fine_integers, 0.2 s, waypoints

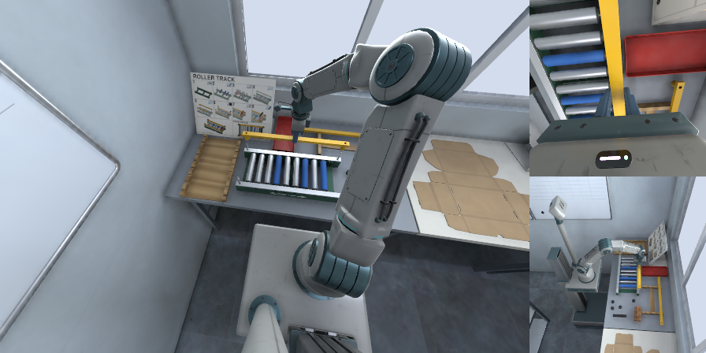R 558 105 158, 0 0 -100, 100 0 0, 21. Base. Camera -8 160 731, 52 7 -85, 14 -99 0
55759,10482,15760,22221,22159,10,2131,0,0,0

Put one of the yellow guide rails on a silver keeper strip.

55765,10492,15349,22212,22158,14,32,-1,-1,3
